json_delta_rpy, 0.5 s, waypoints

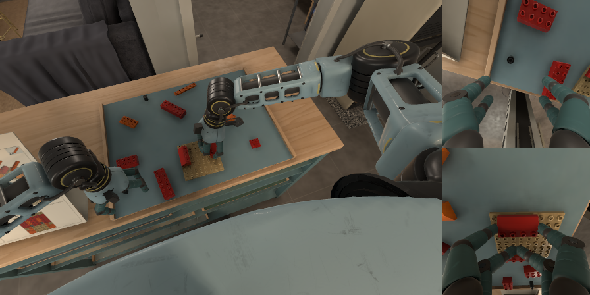R 408 -73 875, 0 23 -97, -100 2 1, 56, tips 19 -34 130, 19 39 131, -19 6 125, -19 -5 125. L 320 179 915, 0 0 -100, 32 -95 0, 80, tips 18 48 131, 19 -48 131, -19 -48 131, -19 48 131. Base. Head -19 63. Camera 113 -20 1446, 43 -15 -89, -33 -95 0

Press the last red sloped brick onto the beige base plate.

{"right": {"position": {"x": -0.8, "y": -0.1, "z": -18.5}, "rotation": {"roll": 0.1, "pitch": 0.0, "yaw": 0.0}, "grip": 0.37, "thumb": {"thumb_x": 0.0, "thumb_y": 30.5, "thumb_z": -9.8}, "index": {"index_x": 0.0, "index_y": -48.0, "index_z": -18.0}, "middle": {"middle_x": 0.0, "middle_y": -17.3, "middle_z": -11.2}, "ring": {"ring_x": 0.0, "ring_y": 17.4, "ring_z": -10.8}}, "left": {"position": {"x": -0.6, "y": 0.2, "z": 0.2}, "thumb": {"thumb_x": -0.1, "thumb_y": -0.2, "thumb_z": 0.0}, "index": {"index_x": 0.0, "index_y": 0.4, "index_z": 0.0}, "middle": {"middle_x": 0.0, "middle_y": -0.3, "middle_z": 0.0}, "ring": {"ring_x": 0.0, "ring_y": 0.2, "ring_z": 0.0}}}
